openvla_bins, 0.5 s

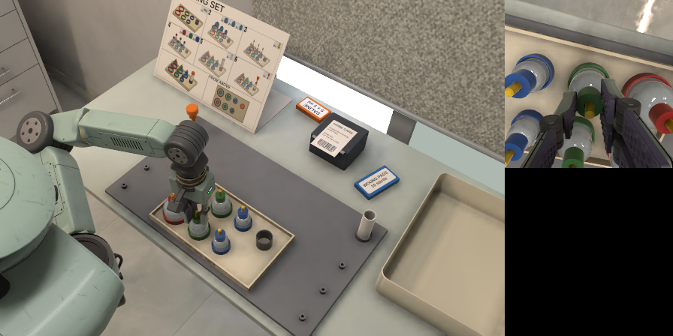R -128 109 1139, 0 64 77, -90 -33 27, 23. Base. Camera 1044, 0 -64 -77

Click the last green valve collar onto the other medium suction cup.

128 131 131 128 128 128 74 128 128 128
